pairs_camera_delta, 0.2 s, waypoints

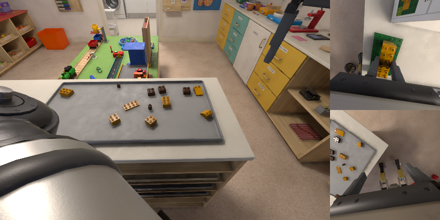R 228 -67 221, 0 70 72, 76 46 -45, 110. L -620 54 446, 0 70 72, 1 -72 70, 30. Base. Head 40 46. Camera 429, 0 -70 -72

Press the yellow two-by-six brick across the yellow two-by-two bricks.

R: position x=+0 y=+0 z=+0 | L: position x=+0 y=+3 z=+3 grip=-30 | head pan=-0.1 tilt=+0.0
